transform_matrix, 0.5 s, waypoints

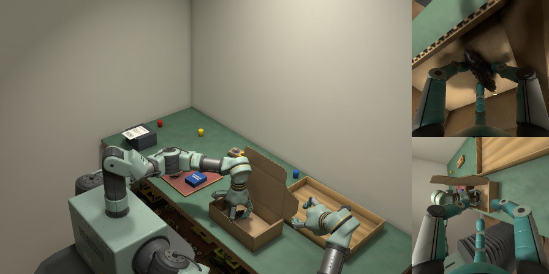R 548 -279 1041, 35 74 -58, -47 -39 -79, 44, tips 0 -31 147, 26 15 147, -26 15 147. L 553 36 818, 0 0 -100, 1 100 0, 47, tips 0 32 147, 27 -16 147, -27 -16 147. Base. Camera -423 -902 2016, 56 65 -52, 77 -64 2
right matrix: 0.808 -0.474 0.350 0.548 -0.549 -0.391 0.739 -0.279 -0.214 -0.789 -0.576 1.041; gripper: 0.044; thumb: 0.000 -0.031 0.147; index: 0.026 0.015 0.147; middle: -0.026 0.015 0.147
left matrix: -1.000 0.006 -0.001 0.553 0.006 1.000 -0.002 0.036 0.001 -0.002 -1.000 0.818; gripper: 0.047; thumb: 0.000 0.032 0.147; index: 0.027 -0.016 0.147; middle: -0.027 -0.016 0.147
base: 0.000 0.000 0.000

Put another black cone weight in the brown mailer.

right matrix: 0.808 -0.474 0.350 0.548 -0.550 -0.392 0.738 -0.279 -0.213 -0.788 -0.577 1.041; gripper: 0.045
left matrix: -1.000 0.016 0.002 0.553 0.016 1.000 0.004 0.036 -0.002 0.004 -1.000 0.898; gripper: 0.046; thumb: 0.000 0.031 0.147; middle: -0.027 -0.015 0.147
